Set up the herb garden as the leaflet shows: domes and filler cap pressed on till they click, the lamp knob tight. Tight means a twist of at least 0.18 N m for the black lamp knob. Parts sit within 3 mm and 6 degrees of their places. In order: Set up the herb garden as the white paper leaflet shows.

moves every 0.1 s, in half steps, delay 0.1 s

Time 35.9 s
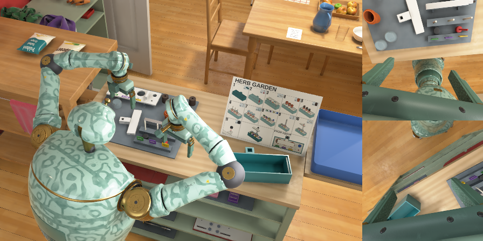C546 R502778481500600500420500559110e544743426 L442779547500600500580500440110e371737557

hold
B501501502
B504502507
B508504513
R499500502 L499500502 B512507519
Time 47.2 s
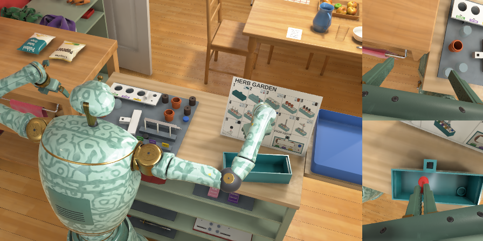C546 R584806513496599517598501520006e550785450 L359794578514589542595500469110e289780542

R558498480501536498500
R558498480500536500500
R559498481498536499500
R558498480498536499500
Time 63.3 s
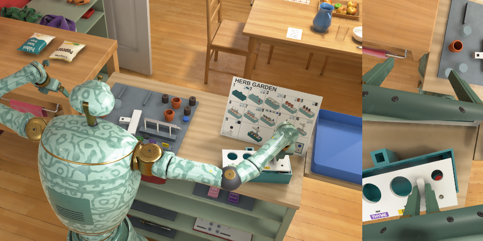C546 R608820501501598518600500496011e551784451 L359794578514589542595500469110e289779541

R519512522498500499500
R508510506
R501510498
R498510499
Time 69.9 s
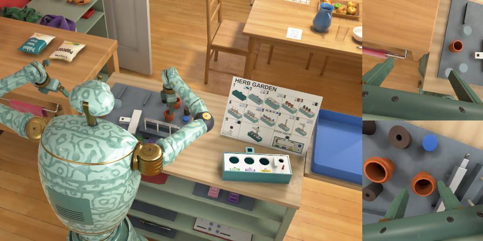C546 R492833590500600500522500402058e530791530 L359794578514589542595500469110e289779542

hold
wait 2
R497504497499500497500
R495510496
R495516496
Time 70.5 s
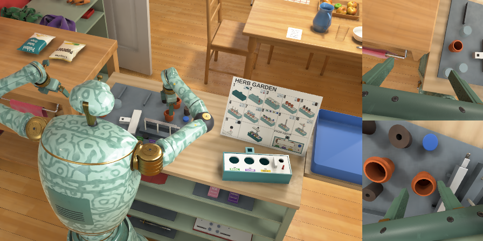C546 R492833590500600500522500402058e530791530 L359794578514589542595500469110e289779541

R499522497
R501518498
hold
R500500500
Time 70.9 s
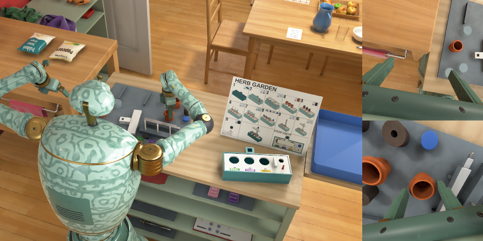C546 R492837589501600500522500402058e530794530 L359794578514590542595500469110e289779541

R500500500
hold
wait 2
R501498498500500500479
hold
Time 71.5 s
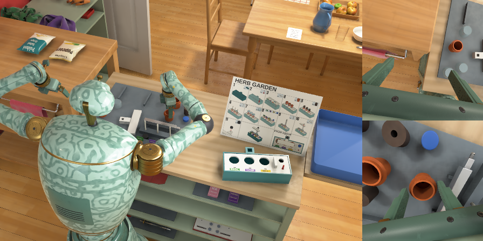C546 R492837589501600500522500402058e530794530 L359794578514589542595500469110e289779541

hold
hold
R505486494
R517462486500500500493
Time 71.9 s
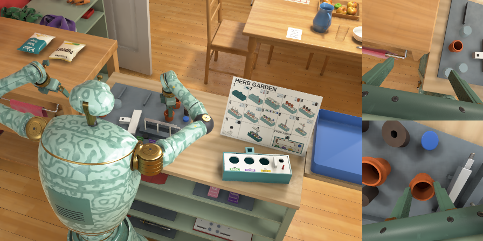C546 R492837589501600500522500402044e530794530 L359794578514589542595500469110e289779541

R535442472500500500504
R552436458
R567442449
R577456443
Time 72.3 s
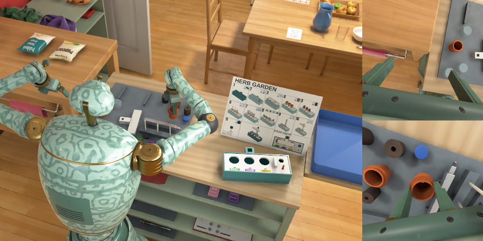C546 R499827584501600500522500402044e536787524 L359794578514589542595500469110e289779541

R583470439
R585482435500500500500
R585486435
R586488436
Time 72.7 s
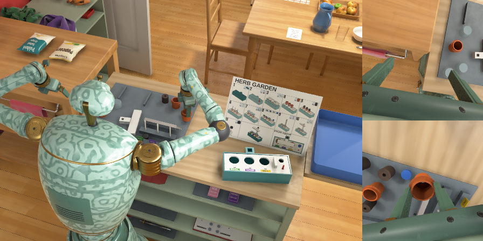C546 R516820571501600500522500402044e546783508 L359794578514589542595500469110e289779541

R586488436
R586488436
R584488437
R584486437500500500500
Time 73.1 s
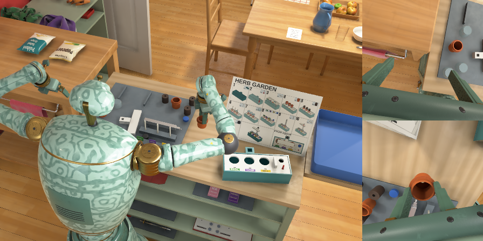C546 R535818557500600500522500402044e552782490 L359794578514589542595500469110e289779541

R584488437
R586486436
R586486436
R584488437
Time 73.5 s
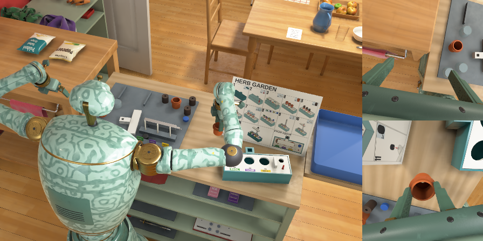C546 R553815544500600500522500402044e554781475 L359794578514589542595500469110e289779541

R586488438
R586488438500500500500
R586488438
R586486438
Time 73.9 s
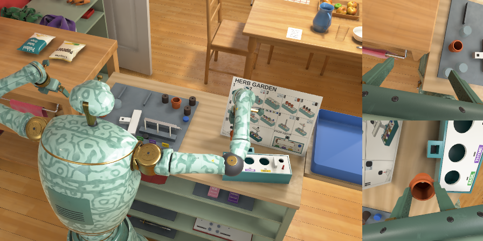C546 R572812530500600500522500402044e553781465 L359794578514589542595500469110e289779541

R586488438
R586492438
R582502441501500498500
R573522447
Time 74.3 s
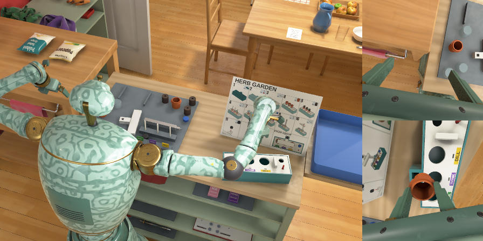C546 R590810516499600500522500402044e553782461 L359794578514589542595500469110e289779541

R552536462
R525540483
R505534498
R499522502
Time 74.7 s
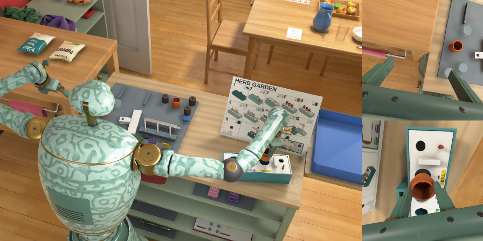C546 R601817508499600500522500402044e553783459 L359794578514589542595500469110e289779541

R500512500
R500506500
hold
R500502500
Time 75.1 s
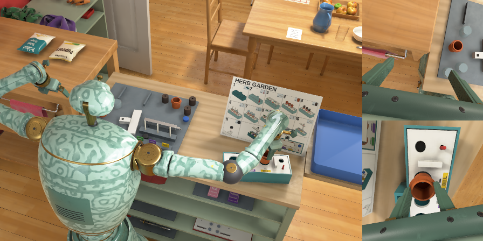C546 R601820508500600500522500402044e552783458 L359794578514589542595500469110e289779541

hold
hold
hold
R499498497513500501500
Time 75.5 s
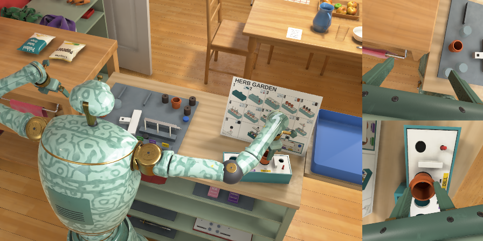C546 R601821508500600500522500402044e552784458 L359794578514589542595500469110e289779541

R501500494522500504500
R501502494518500504500
R499502497
R500504500
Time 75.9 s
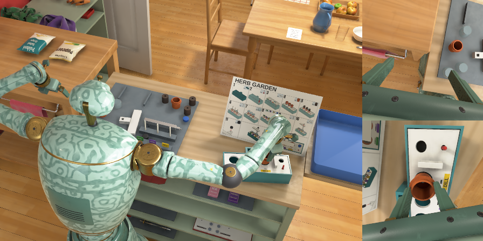C546 R601821507498599511522511403044e551784454 L359794578514589542595500469110e289779541

R501506498
R501506494
R501504494
R499502497494500499500
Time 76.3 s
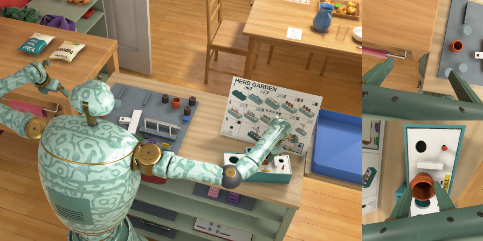C546 R601822507498599511522511403044e551785453 L359794578514589542595500469110e289779541

R498502504486502496500
R499504506482502496500
R497504507482500496500
hold
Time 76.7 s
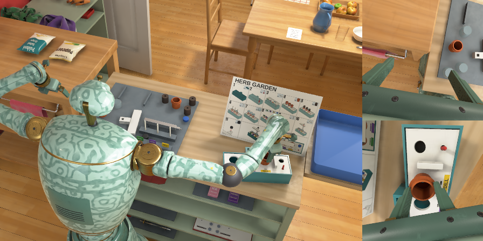C546 R601823507500600503521503402044e552784456 L359794578514589542595500469110e289779541

R499500502496500498500
hold
hold
R500514500
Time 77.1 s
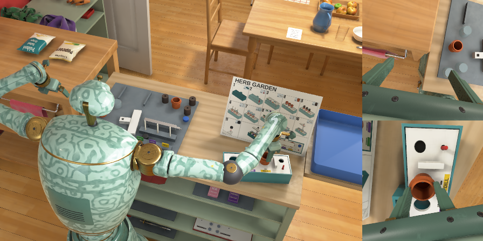C546 R601824508501600498522498402044e552784458 L359794578514589542595500469110e289779541

R499528497
R499532497
R498528499
R500518500
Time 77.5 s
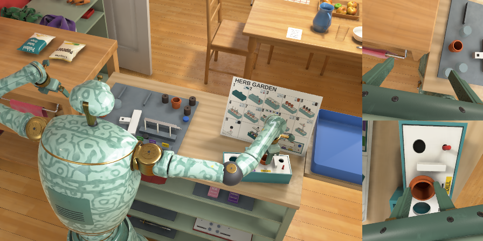C546 R601829508501600498522498402044e552785457 L359794578514589542595500469110e289779541

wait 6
R500500500
hold
hold
R500500500500500500515
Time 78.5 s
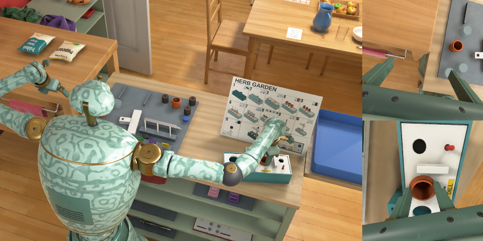C546 R601831508501600498522498402044e552785457 L359794578514589542595500469110e289779541

hold
hold
hold
R497484501
R493456506
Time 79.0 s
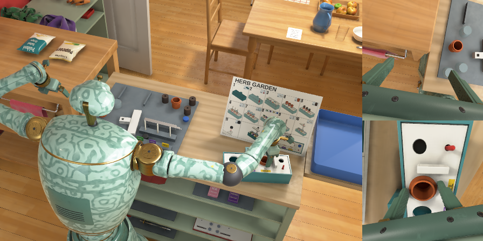C546 R601831508501600498522498402059e552785457 L359794578514589542595500469110e289779541

R477448522
R449460549
R431480569
R426492576
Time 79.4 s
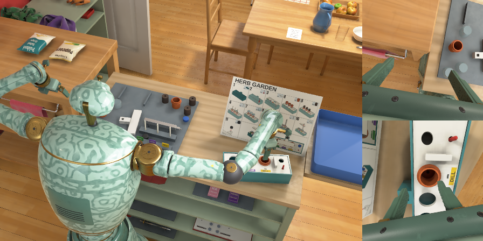C546 R596822514501600498522498402059e553784459 L359794578514589542595500469110e289779541

R424498575
R424500575
R423500577e505492546
R423500577e503488552
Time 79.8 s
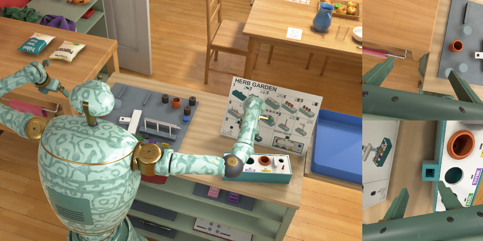C546 R580821530501600498521498402059e554783466 L359794578514589542595500469110e289779542

R423500577
R424502575
R426502576
R426500576
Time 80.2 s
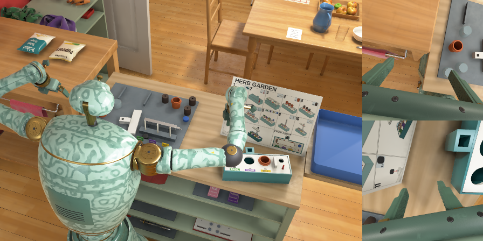C546 R563822547501600498521498402059e554782478 L359794578514589542595500469110e289779541

R424500575
R424500575
R426500576
R426502576501500503500
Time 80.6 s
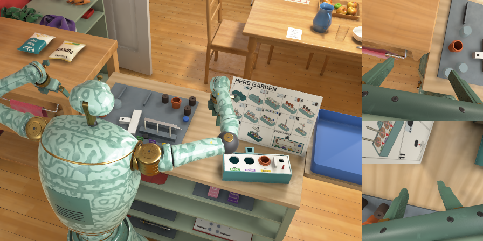C546 R547822564501600499522498402059e551781495 L359794578514589542595500469110e289779541

R426504576
R426508576
R426510576
R426510576
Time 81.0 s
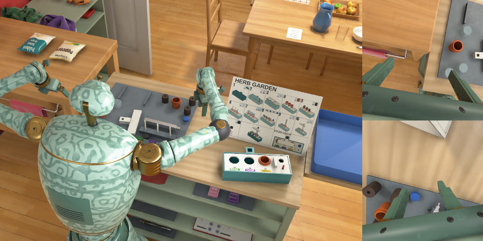C546 R531823581500600498521498402059e544782512 L359794578514589542595500469110e289779541

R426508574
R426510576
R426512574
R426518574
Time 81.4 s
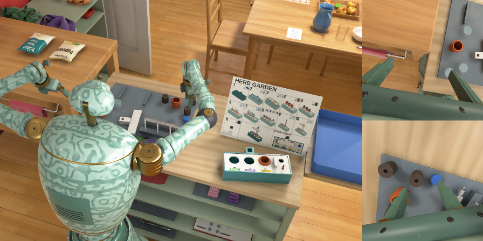C546 R515826598500600498521499402059e531782529 L359794578514589542595500469110e289779541

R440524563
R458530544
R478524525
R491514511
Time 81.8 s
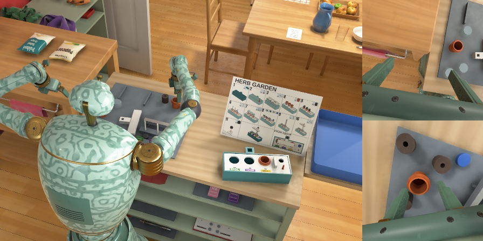C546 R501831611500600498522498402059e515784541 L359794578514590542595500469110e289779541

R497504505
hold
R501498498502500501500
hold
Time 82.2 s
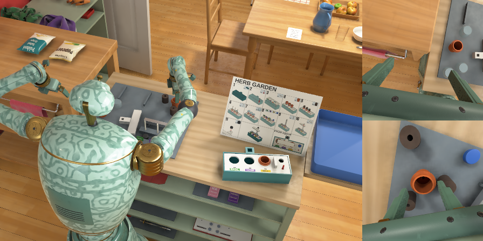C546 R500833613500600499522499402059e513785543 L359794578514589542595500469110e289779541

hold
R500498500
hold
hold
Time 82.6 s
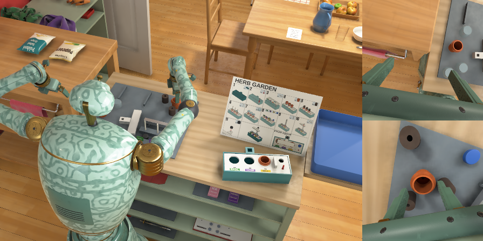C546 R500833613500600500522500402059e513785542 L359794578514589542595500469110e289779541

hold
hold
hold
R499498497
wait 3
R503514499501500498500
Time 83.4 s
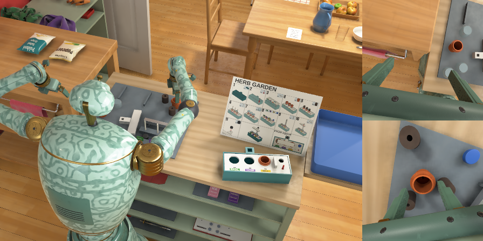C546 R500833613500600500522500402059e513785542 L359794578514589542595500469110e289779541

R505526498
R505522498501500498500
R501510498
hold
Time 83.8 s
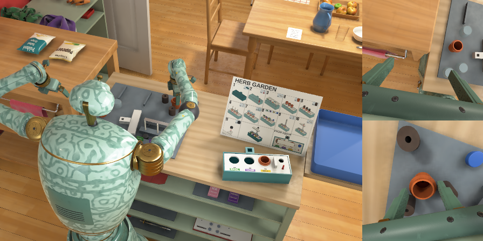C546 R501837613501600500522500402059e514787542 L359794578514590542595500469110e289779541

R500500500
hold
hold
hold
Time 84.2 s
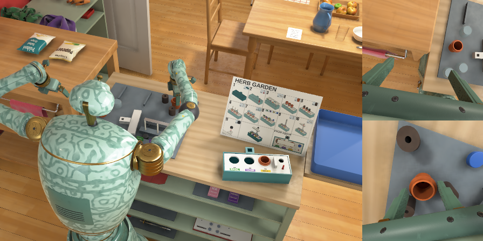C546 R501837613501600500522500402059e514787542 L359794578514589542595500469110e289779541

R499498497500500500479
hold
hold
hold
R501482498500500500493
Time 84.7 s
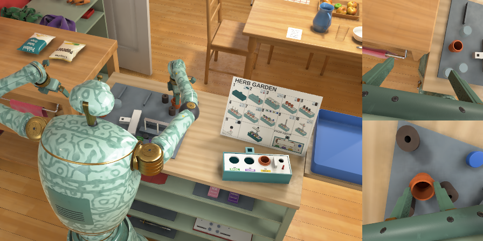C546 R501837613501600500522500402044e514787542 L359794578514589542595500469110e289779541

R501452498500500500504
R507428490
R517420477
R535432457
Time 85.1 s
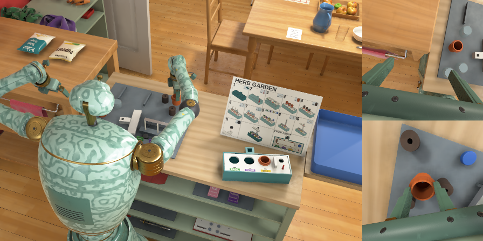C546 R501829612501600500522500402043e515782541 L359794578514589542595500469110e289779541

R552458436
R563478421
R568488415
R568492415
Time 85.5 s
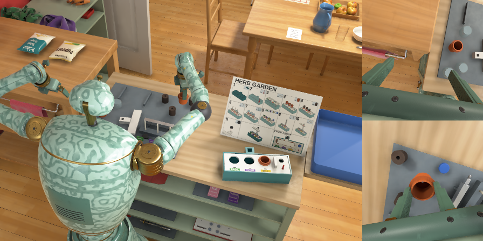C546 R511818600501600501522501402043e529777531 L359794578514590542595500469110e289779541

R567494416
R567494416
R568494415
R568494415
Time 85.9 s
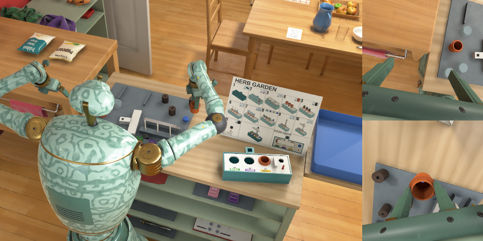C546 R526817582501600501521500402043e543777513 L359794578514590542595500469110e289779541

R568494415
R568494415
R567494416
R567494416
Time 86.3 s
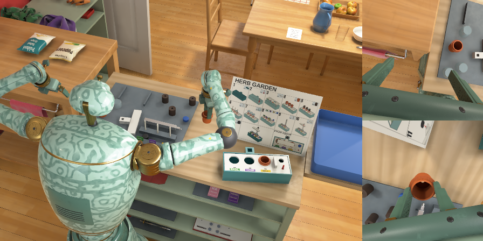C546 R540816564501600501521500402043e551778494 L359794578514589542595500469110e289779541

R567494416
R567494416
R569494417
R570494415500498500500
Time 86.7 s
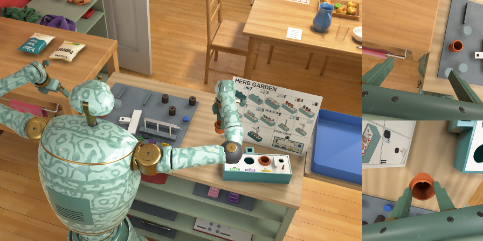C546 R554814546501600500521500402043e554779476 L359794578514589542595500469110e289779541

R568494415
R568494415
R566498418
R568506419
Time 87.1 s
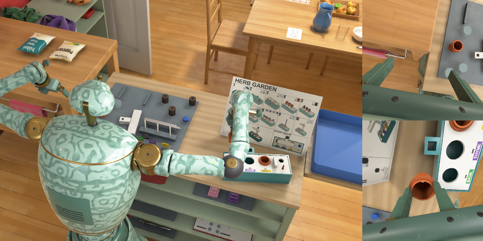C546 R569813527500600501522501403043e553782461 L359794578514589542595500469110e289779541

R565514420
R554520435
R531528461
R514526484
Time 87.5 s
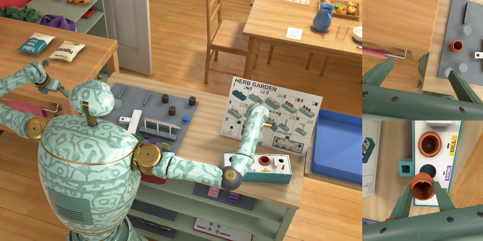C546 R582816511500600500522500402043e551785451 L359794578514589542595500469110e289779541

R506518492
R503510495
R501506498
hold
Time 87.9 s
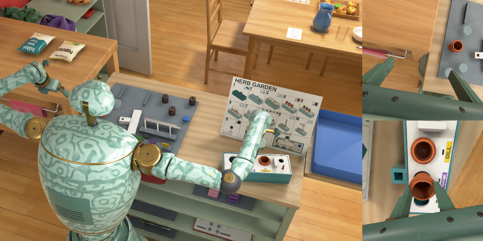C546 R584820509500600500522499403043e550786449 L359794578514589542595500469110e289779541

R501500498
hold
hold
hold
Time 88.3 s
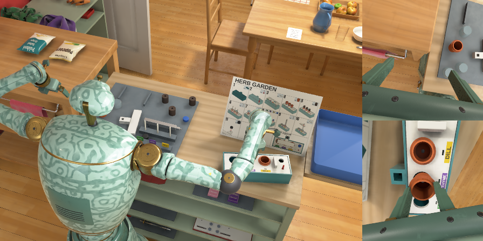C546 R584820508500600500522499403043e550786449 L359794578514589542595500469110e289779541

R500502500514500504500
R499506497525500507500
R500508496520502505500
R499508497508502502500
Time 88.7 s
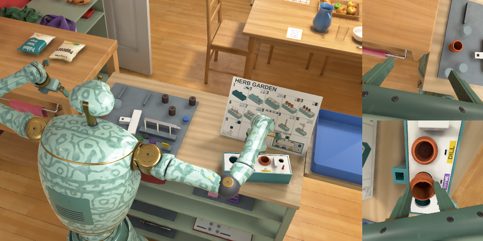C546 R584821508497599510522511403043e549787445 L359794578514589542595500469110e289779541

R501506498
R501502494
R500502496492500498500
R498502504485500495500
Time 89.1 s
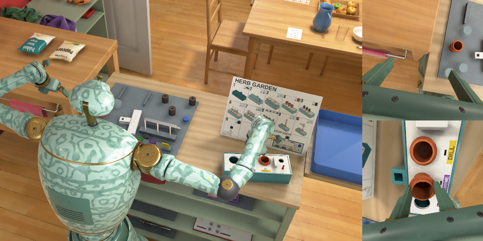C546 R584823507497599512521512403044e548788443 L359794578514589542595500469110e289779541

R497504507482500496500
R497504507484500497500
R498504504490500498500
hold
